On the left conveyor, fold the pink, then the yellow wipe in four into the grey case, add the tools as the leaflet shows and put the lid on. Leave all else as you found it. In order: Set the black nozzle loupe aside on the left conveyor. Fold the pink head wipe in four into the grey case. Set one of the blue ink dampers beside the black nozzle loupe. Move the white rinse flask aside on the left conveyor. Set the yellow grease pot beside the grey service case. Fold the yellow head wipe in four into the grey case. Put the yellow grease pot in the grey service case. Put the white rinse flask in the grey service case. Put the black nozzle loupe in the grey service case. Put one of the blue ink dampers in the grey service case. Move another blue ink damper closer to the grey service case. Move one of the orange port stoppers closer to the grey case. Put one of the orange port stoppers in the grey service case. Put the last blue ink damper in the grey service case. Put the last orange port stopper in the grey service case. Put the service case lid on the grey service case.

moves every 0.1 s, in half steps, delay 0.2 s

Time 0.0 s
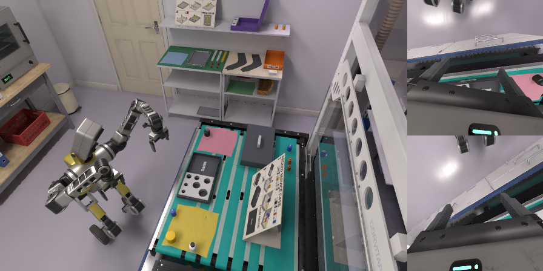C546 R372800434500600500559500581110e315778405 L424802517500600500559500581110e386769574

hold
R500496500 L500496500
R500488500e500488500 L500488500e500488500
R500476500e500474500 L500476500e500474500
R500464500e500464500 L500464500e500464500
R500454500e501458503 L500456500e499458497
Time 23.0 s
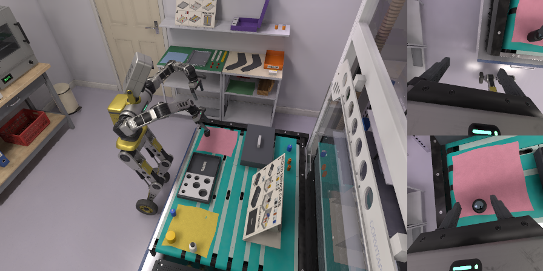C546 R497823581558581488479500402068e433745533 L482802645525597495464505407110e428774703

R499552497e517544492
R500532500e511532494
R500516500500500500471e506520492
R501506498e503512493
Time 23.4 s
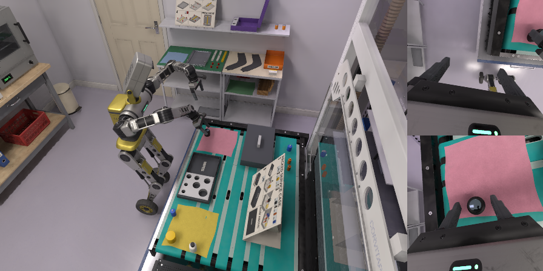C546 R497835580558581488479500402068e437754531 L482802645525597495463505407110e428773703

R500504500e502508496
Re500502500
hold
hold
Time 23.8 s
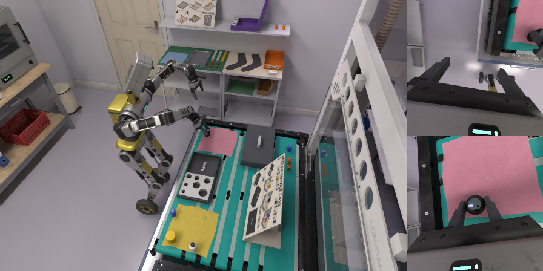C546 R497837580558581487479500402043e438757530 L482802645525597495464505407110e428774703

R499458497
R501420487
R512422455
R519452423
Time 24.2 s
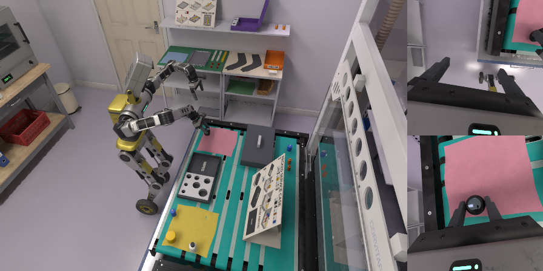C546 R497831579558581488479500402043e437756529 L482803645525597495464505407110e428774703

R525478401
R525494397e480492427
R525500397e478496433
R527500398e477502435
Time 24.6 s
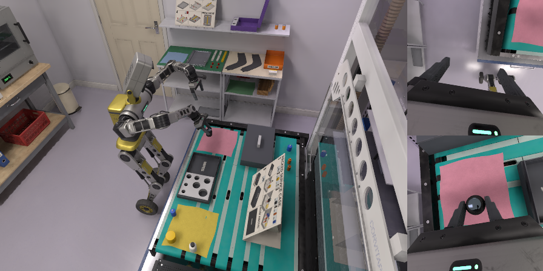C546 R501822562557581488479500402043e433749516 L482802645525597495463505407110e428774703

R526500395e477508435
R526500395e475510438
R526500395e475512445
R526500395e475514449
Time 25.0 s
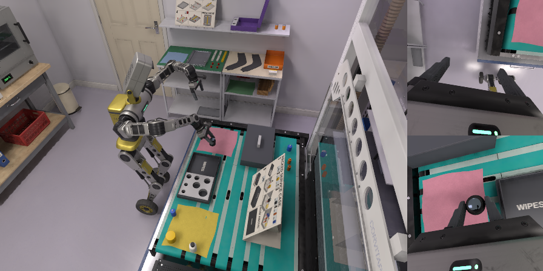C546 R506822540558581488479500402043e428750502 L482802645525597495463505407110e428774703

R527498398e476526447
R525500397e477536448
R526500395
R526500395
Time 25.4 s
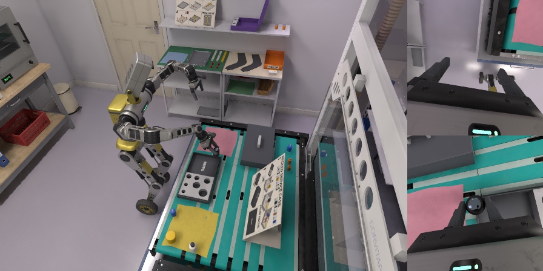C546 R512822518557581488479500402043e423754490 L482802645525597495463505407110e428774703

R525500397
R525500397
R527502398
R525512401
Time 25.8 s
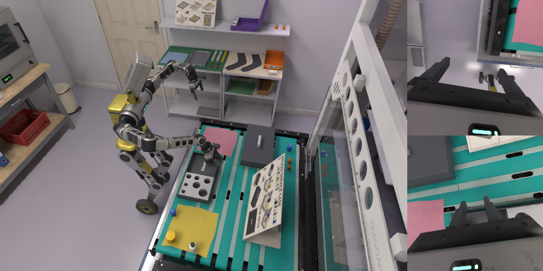C546 R518823495557581488479500402039e419760482 L482802645526597495463505407110e428774703

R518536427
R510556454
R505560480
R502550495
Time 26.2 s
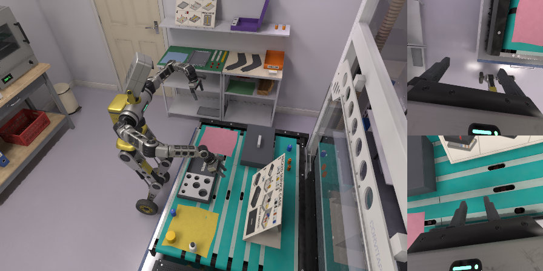C546 R522828477557581488479500402039e420768480 L482802645525597495463505407110e428774703

R502532501
R500518500500500500523
hold
hold
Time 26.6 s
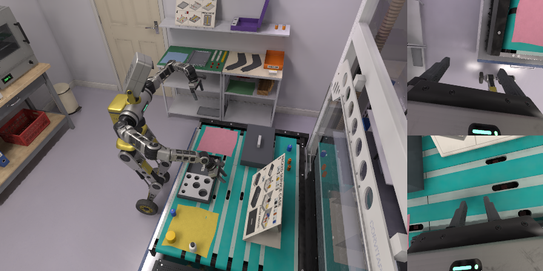C546 R523837476558581488479500402041e421774481 L482802645525597495464505407110e428774703

R500500500
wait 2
R499468502493490501496
R498436504483478503500
R497432507470462504500
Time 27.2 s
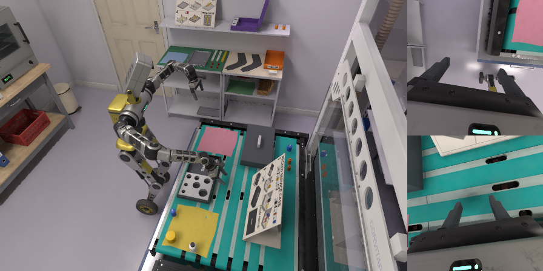C546 R523837476557581488480499402060e421774481 L482802645525597495463505407110e428774703

R492454514462448507500e487466494
R488472521456442509500
R484478526456442509500
R481488531456442509500
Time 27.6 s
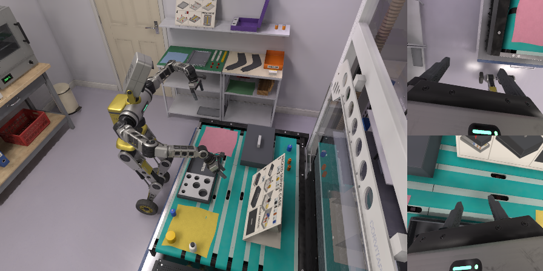C546 R521825478558580487511476404058e419767480 L482803645525597495463505407110e428774703

R480494535457444507500
R480498535455444506500
R480500535455444508500
R482500536456444511500
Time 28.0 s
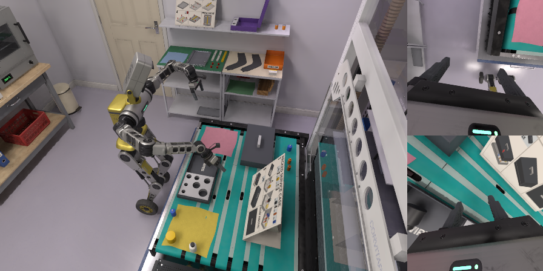C546 R517822485560579486550449430058e416763478 L482802645525597495463505407110e428774703

R480502535456444511500
R479500537455444508500e494496495
R479500537455444508500
R480500535456444511500
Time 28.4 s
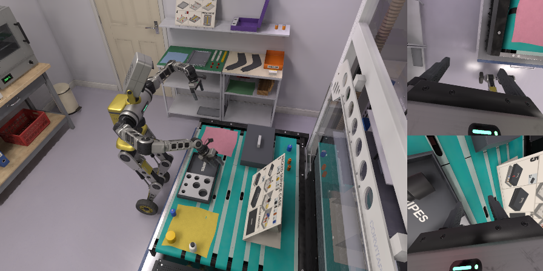C546 R513822492561578485574437477058e414760477 L482802645525597495463505407110e428774703

R480500535454444510500e497490501
R480500535454446510500e498498499
R480500535454446510500
R480500535453446512500
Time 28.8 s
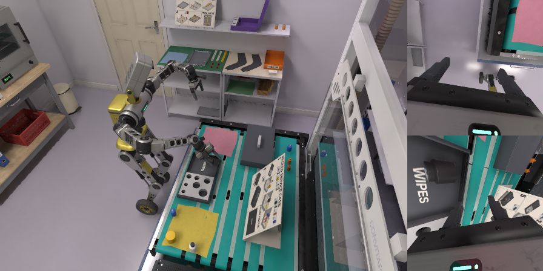C546 R508822500563576484577444531058e413758477 L482802645525597495463505407110e428774703

R480500535453446512500e501494503
R480502535453446512500e503498503
R481506533454446510500e505490509
R483512532454448510500e507496508
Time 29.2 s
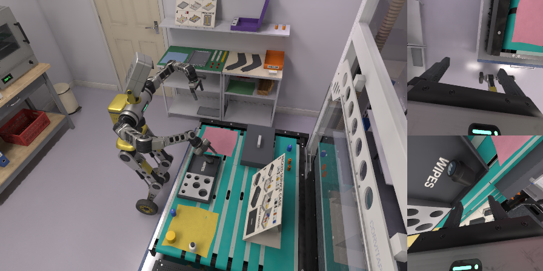C546 R504822507563576483558468575058e413757478 L482802645525597495464505407110e428773703

R484522526458454510500e509510504
R491518516475472506500
hold
hold
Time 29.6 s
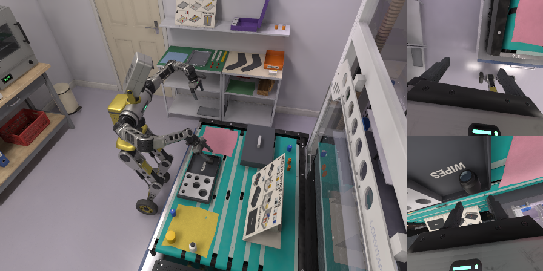C546 R500825513564574482528499596058e415757479 L482803645525597495463505407110e428773703

hold
R502522496500496500500
R505546494500490500500
R503552493
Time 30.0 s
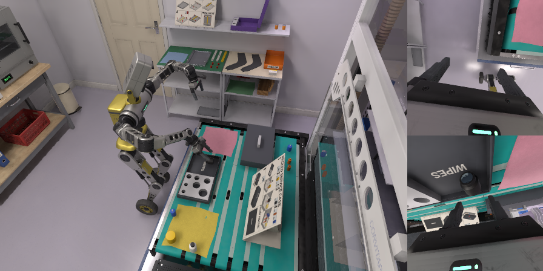C546 R500826514565574482526500596058e415757479 L482802645525597495464505407110e428774703

R502542495
R501534498
R499528502
R500518500
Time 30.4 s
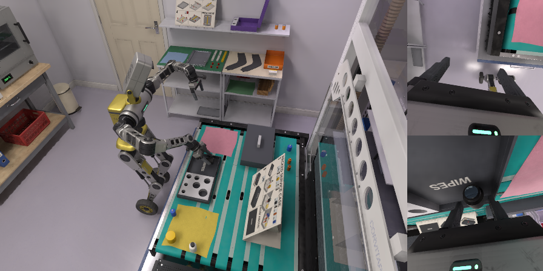C546 R501836512565574485523500597058e416762478 L482802645525597495463505407110e428774703

R500510500
hold
hold
R500500500500500500478
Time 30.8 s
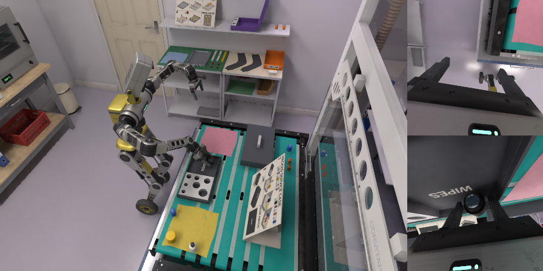C546 R501839513565574485522500597058e417765479 L482802645525597495463505407110e428774703

hold
R500502500
hold
hold
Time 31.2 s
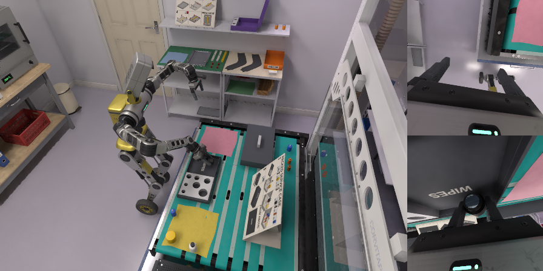C546 R501839513565574485522500597044e417765479 L482802645525597495463505407110e428774703

hold
R500462500504504500500
R500428500512510499500
R503426497525522494500
R505450494537536491500
R511466485544542489500
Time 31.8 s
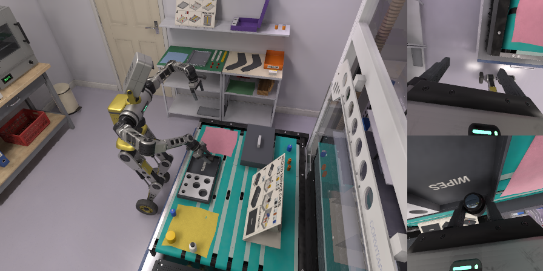C546 R501832513565575486526496597044e415761478 L482802645525597495463505407110e428774703

R515474481544542489500e486506487
R518482475544542489500
R521488472544540491500
R520494470545540492500
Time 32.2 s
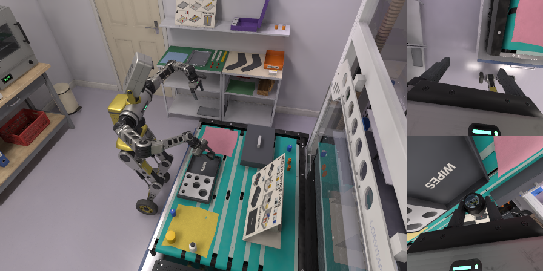C546 R503824510567574489550467580044e411762474 L482802645525597495463505407110e428774703

R520498470545542492500
R520500470545542492500
R522500471545540492500
R522498471546540495500
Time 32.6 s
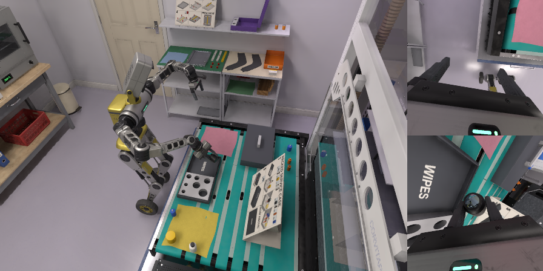C546 R507822504568573493567442545044e409766472 L482802645525597495464505407110e428774703

R520498470546540495500
R520498470546540495500
R521500468546540496500e500508500
R520500470546540496500
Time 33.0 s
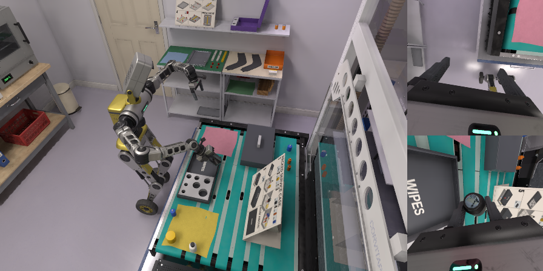C546 R512822497570572497572430501044e409770470 L482802645525597495463505407110e428774703

R522498471546540496500
R520500470547540497500
R522500471547538497500
R520504470547538497500
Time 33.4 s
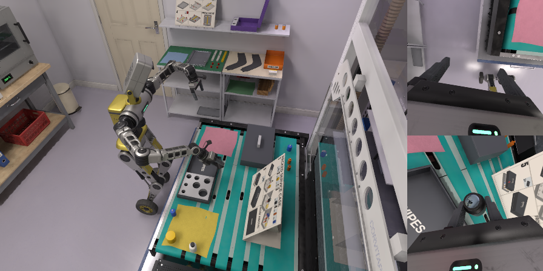C546 R517822491571571500564436456044e409773471 L482802645525597495463505407110e428774703

R520506472547540499500
R519512473548540500500
R516520479548538500500
R511530485548538500500
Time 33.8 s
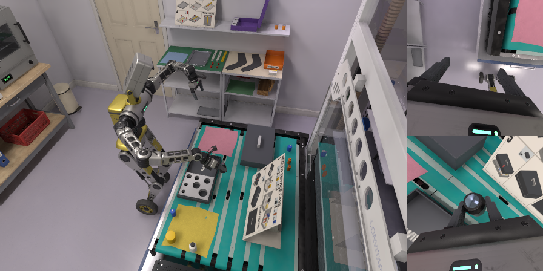C546 R521823484572569504544458421044e410777471 L482802645525597495463505407110e428774703

R507534490546536501500
R502542495532526501500
R501548498517514501500
R500546500508506501500
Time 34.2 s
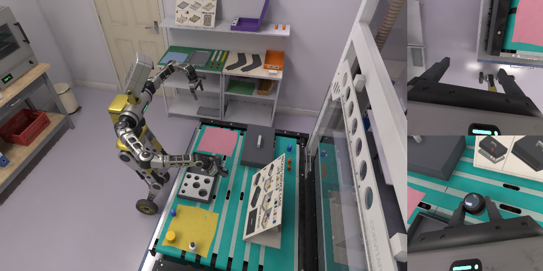C546 R524828481574567508519491402044e412782472 L482802645525597495463505407110e428774703

R500536500503502499500
R500526500
R500522500
R500512500
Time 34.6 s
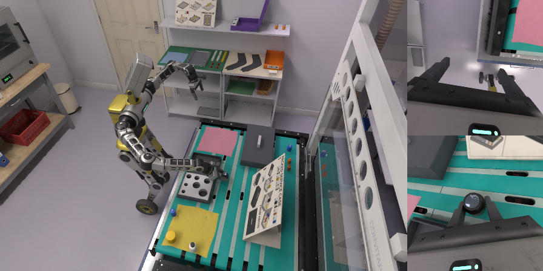C546 R524838480574567509512500401044e413787473 L482802645525597495463505407110e428774703

R500504500500500500521
hold
hold
hold
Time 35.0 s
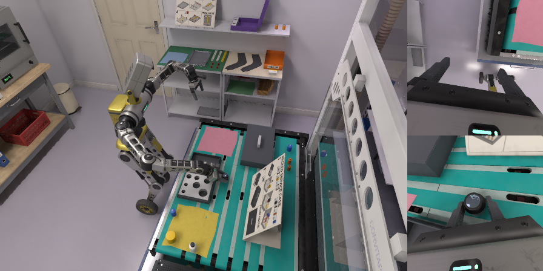C546 R524841480574567509512500401063e413788474 L482802645525597495464505407110e428774703

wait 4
R499454502497498501475 L523500469505522502460
R498414505493494506500e501448494 L548498438513544506460
R495414520483484514500 L558498425515552507460
R490442542471472524500 L557498427513550506469
